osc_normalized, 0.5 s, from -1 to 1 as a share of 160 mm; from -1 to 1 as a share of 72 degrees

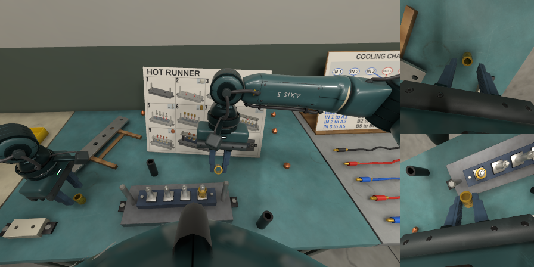R 353 -57 135, -24 3 -97, 12 99 0, 21. L 334 347 56, 0 0 -100, -100 -1 0, 40. Base. Camera 110 -3 507, 70 -2 -71, -3 -100 0

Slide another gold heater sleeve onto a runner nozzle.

[-0.109, 0.310, 0.150, 0.023, 0.280, 0.049, 1.00, 0.000, 0.000, 0.000, 0.000, 0.000, 0.000, 0.27, 0.000, 0.000, 0.000]
